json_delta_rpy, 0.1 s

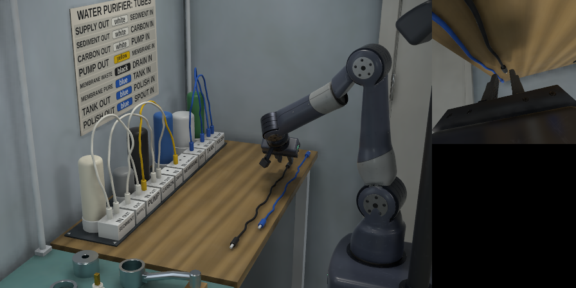R 387 -209 845, 0 -71 -71, 100 1 0, 26. Base. Camera -53 1498 1526, 35 -87 -34, -93 -37 0

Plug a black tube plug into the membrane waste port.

{"arm": {"position": {"x": -1.0, "y": -10.8, "z": -5.1}}}
